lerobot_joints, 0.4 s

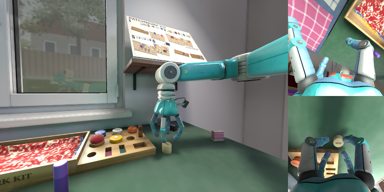R joints 67 81 -61 127 -89 85 121, 378 -313 835, 1 -1 -100, -51 86 -1, 48, tips 0 -31 123, 31 0 123, 0 31 123, -31 0 123. L joints 88 67 -58 108 -77 102 35, 441 251 968, 0 1 -100, 88 -47 0, 67, tips 0 40 124, 96 0 109, 0 -40 123, -96 0 109. Torso joints 326. Base. Head -36 2. Camera 152 -53 985, 81 -59 -4, -59 -81 0
{"right_j1.pos": 67.5, "right_j2.pos": 81.0, "right_j3.pos": -61.5, "right_j4.pos": 127.0, "right_j5.pos": -89.4, "right_j6.pos": 85.2, "right_j7.pos": 120.7, "right_grip.pos": 38, "right_thumb_x.pos": 0.0, "right_thumb_y.pos": -31.2, "right_thumb_z.pos": 122.7, "right_index_x.pos": 30.9, "right_index_y.pos": 0.0, "right_index_z.pos": 122.7, "right_middle_x.pos": 0.0, "right_middle_y.pos": 30.7, "right_middle_z.pos": 123.0, "right_ring_x.pos": -31.2, "right_ring_y.pos": 0.0, "right_ring_z.pos": 123.2, "left_j1.pos": 88.4, "left_j2.pos": 66.7, "left_j3.pos": -58.3, "left_j4.pos": 107.9, "left_j5.pos": -76.8, "left_j6.pos": 102.2, "left_j7.pos": 34.8, "left_grip.pos": 53, "left_thumb_x.pos": 0.0, "left_thumb_y.pos": 39.9, "left_thumb_z.pos": 123.5, "left_index_x.pos": 95.9, "left_index_y.pos": 0.0, "left_index_z.pos": 108.8, "left_middle_x.pos": 0.0, "left_middle_y.pos": -40.0, "left_middle_z.pos": 123.3, "left_ring_x.pos": -96.3, "left_ring_y.pos": 0.0, "left_ring_z.pos": 108.6, "t1.pos": 326.5, "forward.pos": 0.0, "left.pos": 0.0, "turn_left.pos": 0.0, "pan.pos": -35.9, "tilt.pos": 2.0}

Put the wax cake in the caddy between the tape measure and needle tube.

{"right_j1.pos": 67.1, "right_j2.pos": 80.4, "right_j3.pos": -61.8, "right_j4.pos": 127.0, "right_j5.pos": -90.0, "right_j6.pos": 84.9, "right_j7.pos": 121.3, "right_grip.pos": 39, "right_thumb_x.pos": 0.0, "right_thumb_y.pos": -31.3, "right_thumb_z.pos": 122.7, "right_index_x.pos": 31.0, "right_index_y.pos": 0.0, "right_index_z.pos": 122.7, "right_middle_x.pos": 0.0, "right_middle_y.pos": 30.8, "right_middle_z.pos": 123.0, "right_ring_x.pos": -30.7, "right_ring_y.pos": 0.0, "right_ring_z.pos": 123.1, "left_j1.pos": 88.4, "left_j2.pos": 66.7, "left_j3.pos": -58.3, "left_j4.pos": 107.9, "left_j5.pos": -76.8, "left_j6.pos": 102.2, "left_j7.pos": 34.8, "left_grip.pos": 53, "left_thumb_x.pos": 0.0, "left_thumb_y.pos": 40.0, "left_thumb_z.pos": 123.5, "left_index_x.pos": 96.1, "left_index_y.pos": 0.0, "left_index_z.pos": 108.6, "left_middle_x.pos": 0.0, "left_middle_y.pos": -40.1, "left_middle_z.pos": 123.2, "left_ring_x.pos": -95.8, "left_ring_y.pos": 0.0, "left_ring_z.pos": 108.4, "t1.pos": 326.5, "forward.pos": 0.0, "left.pos": 0.0, "turn_left.pos": 0.0, "pan.pos": -35.9, "tilt.pos": 2.0}
